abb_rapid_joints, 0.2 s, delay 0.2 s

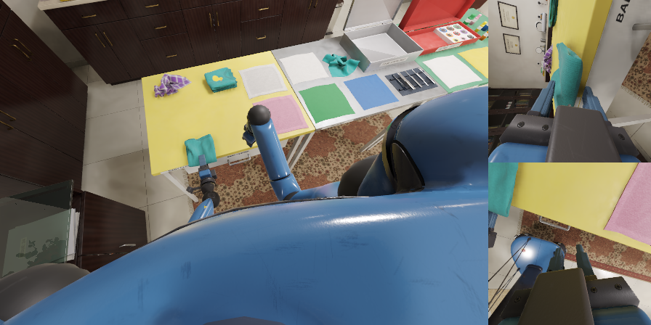R joints -5 3 115 -1 -108 -24, 454 -183 948, 17 0 -98, 48 -87 8, 26. L joints -37 -9 77 -94 -34 17, 486 59 832, 96 -2 -26, -26 1 -96, 55. Torso joints 740. Base. Camera 62 -19 1647, 40 -13 -91, -31 -95 0
T_ROB_R: MoveAbsJ [-5.2,3.0,114.6,-0.9,-108.4,-24.2], vmax, fine, tool0;
T_ROB_R: g_MoveTo 26.3;
T_ROB_L: MoveAbsJ [-36.9,-9.5,76.8,-94.5,-34.4,16.7], vmax, fine, tool0;
T_ROB_L: g_MoveTo 55.2;
Set_torso [739.8];
Set_base [0.0,0.0,0.0];

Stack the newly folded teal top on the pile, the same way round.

T_ROB_L: MoveAbsJ [-36.9,-9.6,76.9,-94.5,-34.5,16.8], vmax, fine, tool0;
T_ROB_L: g_MoveTo 18.2;
